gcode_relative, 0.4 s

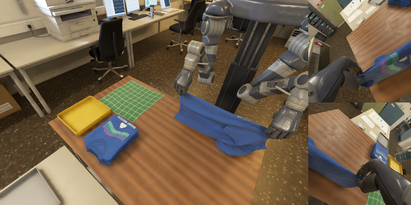R 355 -180 984, -19 0 -98, 98 1 -19, 0, tips 16 43 122, 22 58 125, 4 57 124, -13 53 122, -28 55 109. L 355 238 984, -19 -1 -98, -98 0 19, 0, tips 16 -42 122, 21 -57 125, 4 -57 125, -12 -53 122, -27 -55 110. Base. Camera 977 95 1514, -58 -46 -68, -63 78 1

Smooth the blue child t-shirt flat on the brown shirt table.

T1 G91 G1 X23.4 Y0.6 Z-12.1 A0.1 B1.8 C0.0 S0.0
T2 G91 G1 X24.3 Y-0.1 Z-12.0 A0.2 B1.8 C-0.1 S0.5
T2 M100 (middle) 0.8 1.0 0.3
T2 M100 (ring) 0.0 0.9 0.0
T2 M100 (little) -0.1 1.0 0.0
